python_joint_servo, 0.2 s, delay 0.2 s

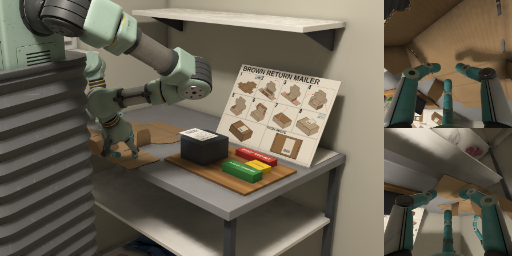R joints 59 27 -117 126 40 -106 76, 386 -87 63, 58 8 -81, 20 95 24, 50, tips 0 -33 147, 28 16 147, -29 17 146. L joints 36 13 -31 80 83 -120 -34, 523 106 61, 0 -26 -97, 27 93 -25, 35, tips 0 26 146, 22 -13 146, -22 -13 147. Torso joints 457. Base. Camera -701 -956 592, 82 48 -31, 51 -86 1
right.servo_j([1.034, 0.479, -2.050, 2.201, 0.703, -1.847, 1.323])
right.gripper.move(0.050)
right.move_thumb(0.000, -0.033, 0.147)
right.move_index(0.028, 0.016, 0.147)
right.move_middle(-0.029, 0.017, 0.146)
left.servo_j([0.624, 0.233, -0.547, 1.392, 1.452, -2.098, -0.597])
left.gripper.move(0.035)
left.move_thumb(0.000, 0.026, 0.146)
left.move_index(0.022, -0.013, 0.146)
left.move_middle(-0.022, -0.013, 0.147)
torso.move(0.457)
base.move(0.000, 0.000, 0.000)

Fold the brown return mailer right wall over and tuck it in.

right.servo_j([1.021, 0.469, -2.079, 2.165, 0.654, -1.813, 1.333])
right.move_middle(-0.028, 0.016, 0.146)
left.servo_j([0.612, 0.225, -0.544, 1.362, 1.416, -2.059, -0.649])
left.gripper.move(0.029)
left.move_thumb(0.000, 0.023, 0.146)
left.move_index(0.018, -0.011, 0.146)
left.move_middle(-0.018, -0.011, 0.147)
